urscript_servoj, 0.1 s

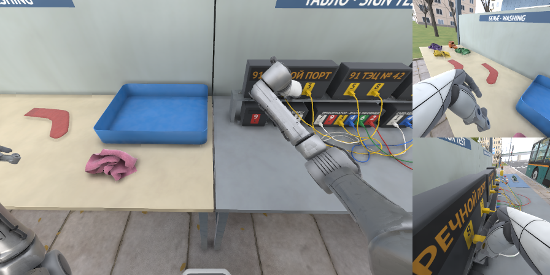R joints 50 26 -26 75 -5 -98 125, 822 -353 1006, 61 -1 -79, -4 -100 -2, 4, tips 17 36 122, 19 63 123, 7 49 68, -11 46 61. L joints 11 23 44 138 23 -108 56, 446 562 1046, 58 -28 -77, -43 -90 0, 15, tips 16 -28 122, 18 -73 124, 7 -47 80, -11 -44 71. Torso joints 735. Base. Head 0 46. Camera 134 1 1435, 69 0 -72, 0 -100 0
servoj([0.8679, 0.4620, -0.4620, 1.3120, -0.0825, -1.7109, 2.1874]) # right
rq_move(246) # right
set_thumb([0.017, 0.036, 0.122]) # right
set_index([0.019, 0.063, 0.123]) # right
set_middle([0.007, 0.049, 0.068]) # right
set_ring([-0.011, 0.046, 0.061]) # right
servoj([0.1917, 0.3985, 0.7745, 2.4170, 0.4008, -1.8891, 0.9758]) # left
rq_move(217) # left
set_thumb([0.016, -0.028, 0.122]) # left
set_index([0.018, -0.073, 0.124]) # left
set_middle([0.007, -0.047, 0.080]) # left
set_ring([-0.011, -0.044, 0.071]) # left
set_torso([0.735])
set_base([0.000, 0.000, 0.0000])
set_head([-0.0010, 0.8009])

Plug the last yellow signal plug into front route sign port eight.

servoj([0.8854, 0.4532, -0.4646, 1.2702, -0.0818, -1.6888, 2.1981]) # right
rq_move(255) # right
set_thumb([0.021, 0.069, 0.105]) # right
set_index([0.026, 0.033, 0.102]) # right
set_middle([0.007, 0.048, 0.067]) # right
servoj([0.1920, 0.3984, 0.7728, 2.4154, 0.3992, -1.8880, 0.9758]) # left
set_middle([0.007, -0.047, 0.079]) # left
set_ring([-0.011, -0.044, 0.070]) # left
set_base([0.000, 0.000, 0.0003])
